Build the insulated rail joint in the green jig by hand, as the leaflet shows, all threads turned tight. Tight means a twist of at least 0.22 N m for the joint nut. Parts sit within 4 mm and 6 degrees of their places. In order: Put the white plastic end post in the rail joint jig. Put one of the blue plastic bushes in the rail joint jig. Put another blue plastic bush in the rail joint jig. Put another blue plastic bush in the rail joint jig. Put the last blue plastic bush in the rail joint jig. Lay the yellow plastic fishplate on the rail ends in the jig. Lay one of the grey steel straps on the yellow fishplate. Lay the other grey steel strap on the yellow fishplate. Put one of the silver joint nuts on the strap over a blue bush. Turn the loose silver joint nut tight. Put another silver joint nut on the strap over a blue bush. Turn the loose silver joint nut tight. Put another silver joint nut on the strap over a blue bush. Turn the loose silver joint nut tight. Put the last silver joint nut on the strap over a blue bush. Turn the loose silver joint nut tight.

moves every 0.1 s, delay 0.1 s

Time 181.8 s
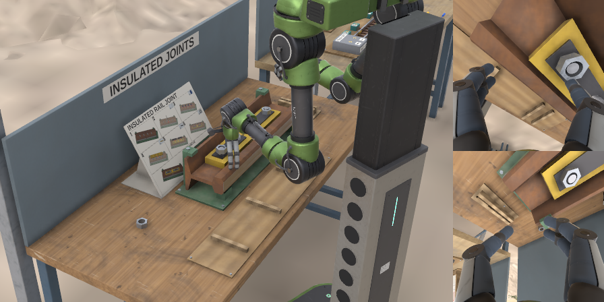C533 R564795857481595524413495452050t500466646i512533647m488532646e611767771 L505823743500600500485500599116t500570644i512437647m488437647e559775658

L468501486t500493502
L461500501
L470501518
L482500528t500504499
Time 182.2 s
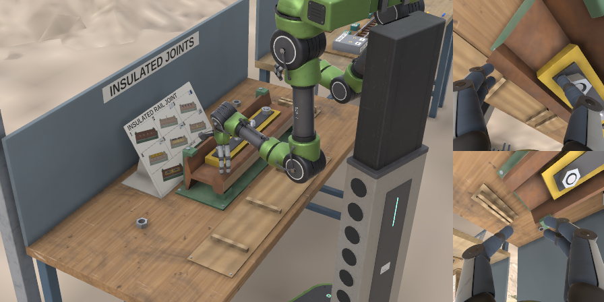C533 R564795857481595525413495452050t500466646i512533647m488532646e611767771 L496824739501600500485500599103t500557647i512437647m488437647e560775660

L494499524t500507499
Lt500508498
Lt500507498
hold
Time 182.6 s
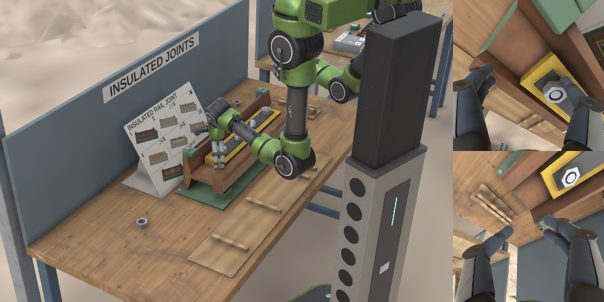C533 R563795857481595524413495452050t500466646i512533647m488532646e611767771 L492824746501600500484500599110t500564646i512437647m488437647e554776666

hold
hold
hold
L499500499t500498501
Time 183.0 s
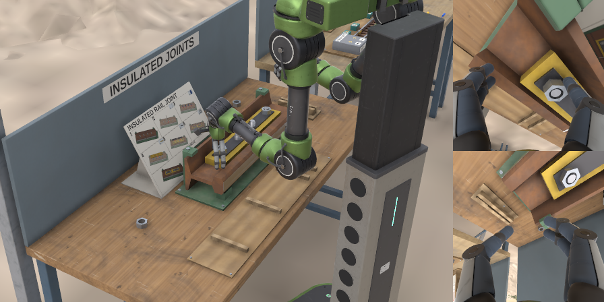C533 R564795857481595524413495452050t500466646i512533647m488532646e611767771 L493824746500600500484500599113t500567644i512437647m488437647e554776666

L499500499
Lt500497501
hold
hold
L509500506
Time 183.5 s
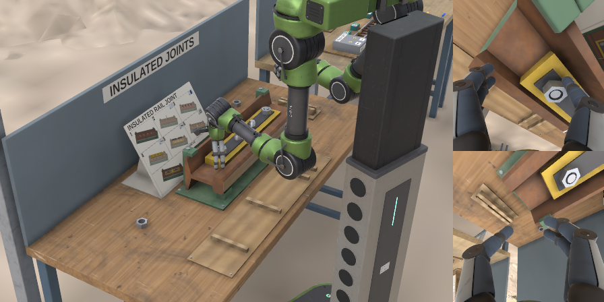C533 R564795857481595524413495452050t500466646i512533647m488532646e611767771 L492824746500600500484500599111t500565645i512437647m488437647e554776666

L519500511t500498501
L527501509
L530500500
L528500487t500496501
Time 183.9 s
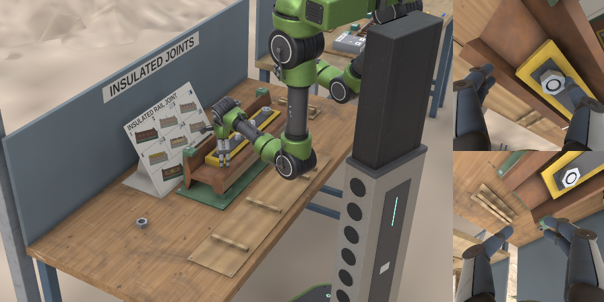C533 R563795857481595524413495452050t500466646i512533647m488532646e611767771 L498824749500600500484500599113t500567645i512437647m488437647e555776665

L521500476
L507501470t500493501
L492501469t500492502
L478500477t500492502
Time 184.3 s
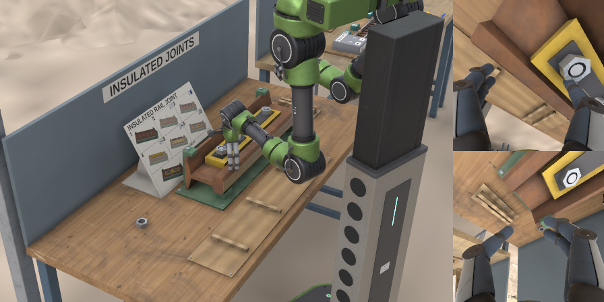C533 R564795857481595524413495452050t500466646i512533647m488532646e611767771 L505825742501600500485500599111t500565645i512437647m488437647e560775658

L469500487t500496501
L468500502
L473500514t500503499
L486500524t500504499
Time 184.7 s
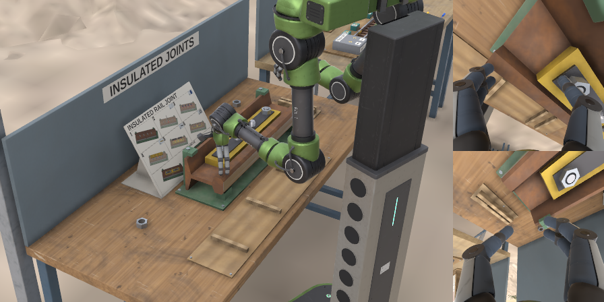C533 R563795857481595524413495452050t500466646i512533647m488532646e611767771 L495825739501600500485500599105t500559647i512437647m488437647e560775660

L499499528t500506499
L514499525t500507499
L523499519t500507499
L520499510t500504499
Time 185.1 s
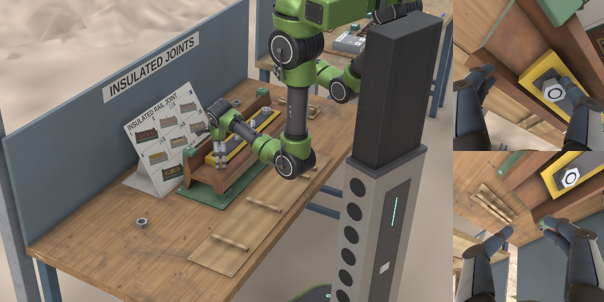C533 R563795857481595524413495452050t500466646i512533647m488532646e611767771 L494825748500600500484500599110t500564646i512437647m488437647e554776666

L512499503t500501499
Lt500499500
Lt500497500
hold
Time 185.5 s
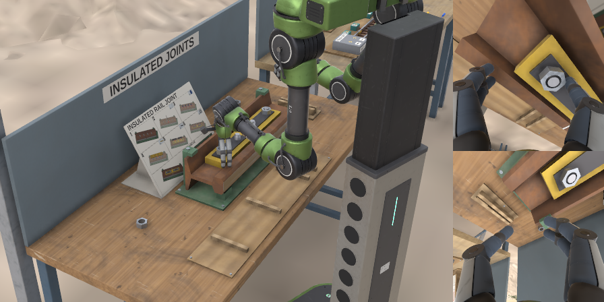C533 R564795857481595524413495452050t500466646i512533647m488532646e611767771 L499825750500600500484500599114t500568645i512437647m488437647e555776665

L502500498t500496501
L510500495t500495501
L519499490
L521499482t500494502
L515499475
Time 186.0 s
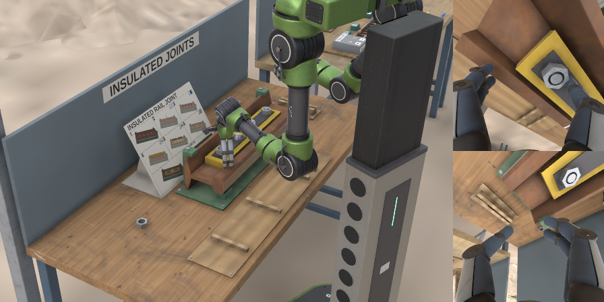C533 R564795858481595524413495452050t500466646i512533647m488532646e611767771 L501825749500600500484500599113t500567644i512437647m488437647e556776662

L503500471t500493502
L490500472
L479500480t500494501
L473500487
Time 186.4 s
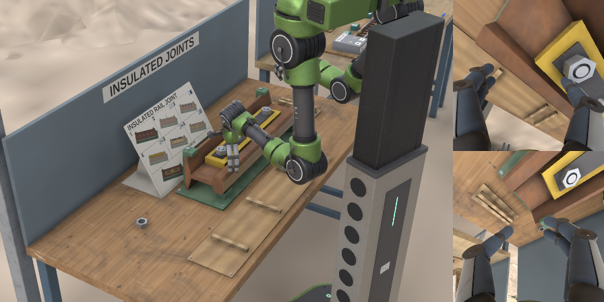C533 R564795857481595524413495452050t500466646i512533647m488532646e611767771 L505825740501600500486500599107t500562646i512437647m488437647e562775657

L475497493t500501500
L482493495t500497499i500503500m500503500
L490485497t500490499i500511500m500511500
L496480501500499501500m500511500
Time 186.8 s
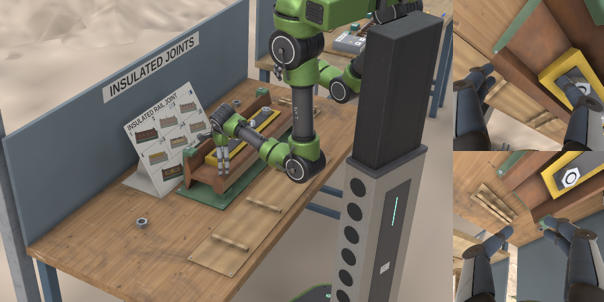C533 R563795857481595524413495452050t500466646i512533647m488532646e611767771 L496824737501600500485500599104t500558646i512438647m488438647e561775660

L500482511500497501500t500489500i500511500m500511500
L502489521500495500500t500488500i500511500m500511500
L502495529500494500500t500488500i500511500m500511500
L502499531500493500500t500488500i500511500m500511500
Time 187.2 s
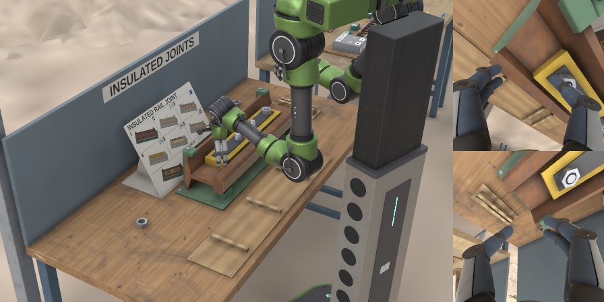C533 R564795857481595525413495452050t500466646i512533647m488532646e611767771 L495818740500600500481500598076t500545646i512451647m488451647e558776662

L503500531500493500500t500495500i500511500m500512500
L503500530500492500500t500495500i500511500m500511500
L503500529501493500500t500488498i500508499m500508499
L503500528501493500500t500497500i500503500m500503500
